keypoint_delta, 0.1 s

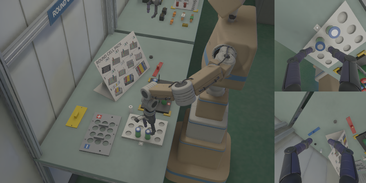R 98 1036 1815, -23 97 7, 46 17 -87, 44, tips 0 -30 146, 0 30 147. L 68 1277 981, 0 100 1, -50 -1 87, 43, tips 0 30 146, 0 -30 147. Base. Camera 1369, 0 71 71, 100 0 0

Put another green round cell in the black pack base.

R499501500t500500500i500500500 L499526496496500503501500495t500500500i500500499 B500500500
